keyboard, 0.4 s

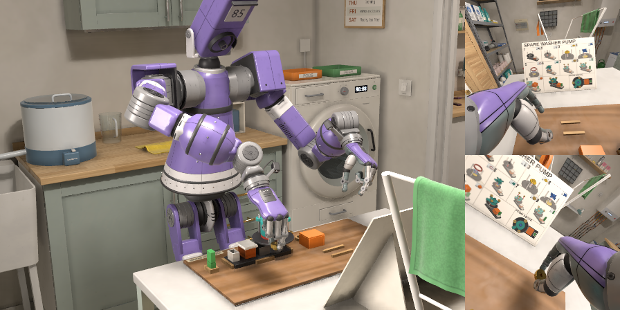R 91 555 1323, 1 100 -1, 46 -1 -89, 10, tips 15 29 124, 15 63 125, 6 44 67, -10 41 58. L 329 501 1568, -34 88 -33, -71 0 71, 23, tips 15 -20 125, 15 -73 126, 7 -43 74, -10 -40 66. Base. Camera 665, -1 24 97, 100 3 0

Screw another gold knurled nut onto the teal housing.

R> a7 r50 w45 q15 x10 middle 0 0 -2 ring 0 1 -2
